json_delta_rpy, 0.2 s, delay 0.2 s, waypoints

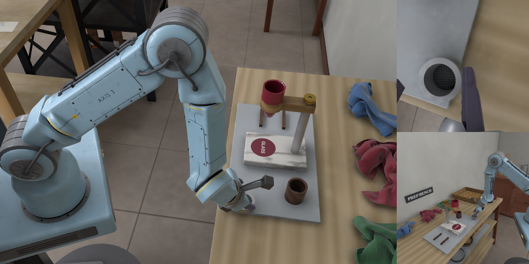R 520 -156 74, 59 1 -81, -1 -100 -1, 72. Base. Camera 243 -598 890, 21 65 -73, 95 -31 -1

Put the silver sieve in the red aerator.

{"arm": {"position": {"x": 1.9, "y": 3.3, "z": -24.4}, "rotation": {"roll": 0.0, "pitch": -0.1, "yaw": 0.1}, "grip": 0.66}, "base": {"forward": -0.4, "left": 0.2, "turn_left": 0.0}}
